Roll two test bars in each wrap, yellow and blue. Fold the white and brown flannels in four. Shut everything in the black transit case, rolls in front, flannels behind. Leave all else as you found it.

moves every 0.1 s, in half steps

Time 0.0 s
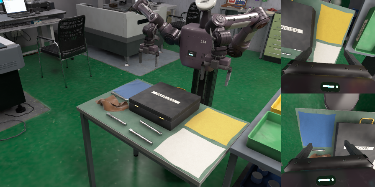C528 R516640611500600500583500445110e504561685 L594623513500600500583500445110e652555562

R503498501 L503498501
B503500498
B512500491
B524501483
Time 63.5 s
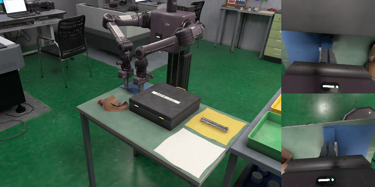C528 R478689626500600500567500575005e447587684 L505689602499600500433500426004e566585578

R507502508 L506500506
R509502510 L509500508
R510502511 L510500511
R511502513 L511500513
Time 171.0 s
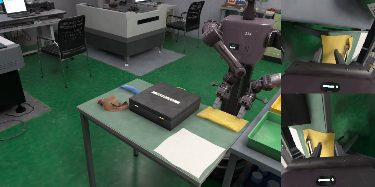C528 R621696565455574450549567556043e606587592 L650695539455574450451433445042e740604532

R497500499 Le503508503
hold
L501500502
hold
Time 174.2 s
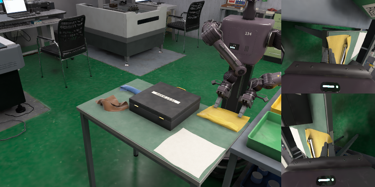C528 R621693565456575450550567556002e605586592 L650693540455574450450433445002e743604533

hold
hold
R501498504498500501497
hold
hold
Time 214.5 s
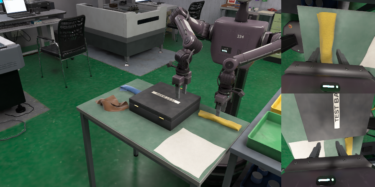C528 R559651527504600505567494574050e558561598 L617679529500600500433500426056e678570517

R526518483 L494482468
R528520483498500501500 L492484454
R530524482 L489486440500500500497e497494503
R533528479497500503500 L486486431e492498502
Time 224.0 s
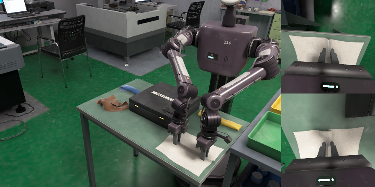C528 R551694483500600500567500574011e545593552 L580694456500600500433500426012e640591489

L501498504
hold
hold
R499500503500500500497 L501498502500500500497
L501498502500500500497
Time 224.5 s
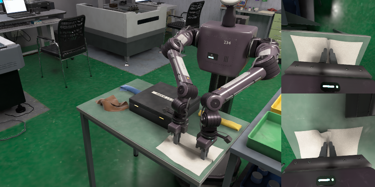C528 R551694482500600500567500574007e546593552 L580694456500600500433500426008e640591489

hold
R501500504
R501500504500500500497 L501498504500500500497
hold
R501500504500500500505 L503498503500500500505
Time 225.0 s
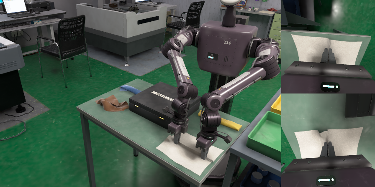C528 R551694482500600500567500574002e546593552 L580694457500600500433500426002e640591489

R501500504500500500497 L503498501500500500497
L501498502
hold
R499500504500500500497 L501500504500500500497
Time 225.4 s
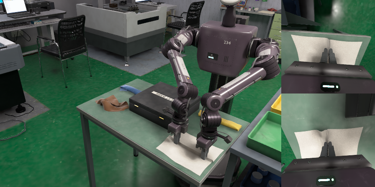C528 R551694482500600500567500574002e546593552 L580694456500600500433500426005e640592489

hold
hold
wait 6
R501492504 L501492504
R501484504 L501484504
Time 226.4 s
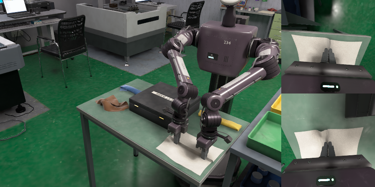C528 R551693483500600500567500574002e546593552 L580693457500600500433500426002e640591489

R501478502 L501476502
R501474504 L501472502
R499470504 L501472502
R499470504 L503472503
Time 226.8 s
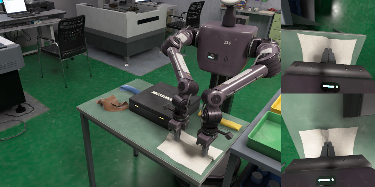C528 R551688482500600500567500574002e545589552 L580688456500600500433500426002e641588489

R499472504 L501470504
R501470504 L501470502
R501468504 L501470504
R501468504 L501466504
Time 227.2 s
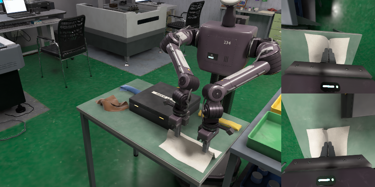C528 R551682483500600500567500574002e544585553 L580682457500600500433500426002e642585489

R499466503 L501464502
R499464504 L503462501
R499460504 L503460503
R501460504 L501462504
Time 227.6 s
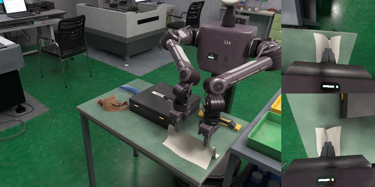C528 R551674482500600500567500574002e543581554 L580674456500600500433500426002e644580489

R501462504 L501462504
R501466504 L501464504
R501470504 L501468504
R499474504 L501476504
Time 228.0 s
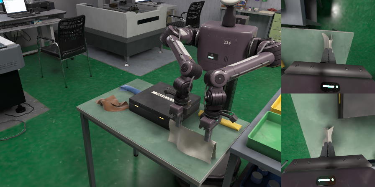C528 R551667482500600500567500574002e543577555 L580667457500600500433500426002e645577489

R499482504 L501482502
R501488504 L501486502
R501492504
hold
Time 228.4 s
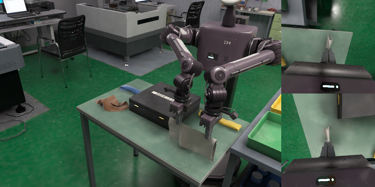C528 R551664483500600500567500574002e543576555 L580664456500600500433500426002e645575490

hold
hold
hold
hold
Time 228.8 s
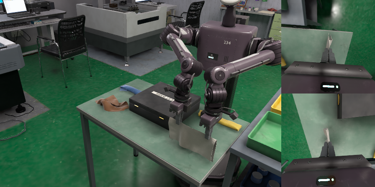C528 R551664483500600500567500574002e543576555 L580664456500600500433500426002e645575490

hold
L501500504
hold
L501498504
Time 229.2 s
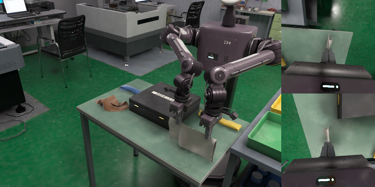C528 R551664483500600500567500574002e543576555 L580664457500600500433500426002e645575490

hold
hold
hold
hold
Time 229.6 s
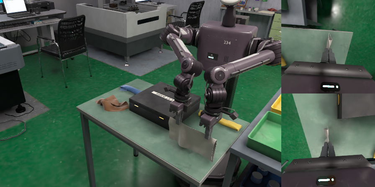C528 R551664483500600500567500574002e543576555 L580664457500600500433500426002e645575490

hold
hold
hold
R502504506498500501500 L504504507498500501500
